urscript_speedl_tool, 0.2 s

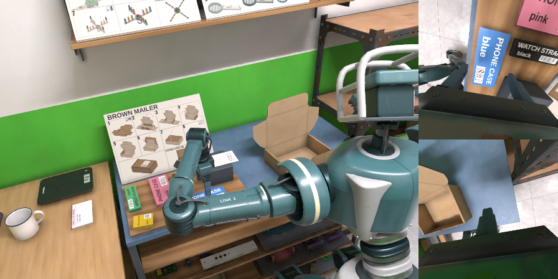R 547 687 1134, -20 96 21, 95 13 29, 0. L -84 761 868, 0 100 -1, -34 1 94, 87. Base. Camera 1630, -5 54 84, 100 8 0

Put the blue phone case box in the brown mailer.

speedl(in_tool([0.000, 0.000, 0.000, 0.00, 0.00, 0.00]), a=5) # right
rq_move(255) # right
speedl(in_tool([0.000, 0.002, 0.139, 0.00, 0.00, 0.00]), a=5) # left
rq_move(53) # left
set_base([0.000, 0.000, 0.00])
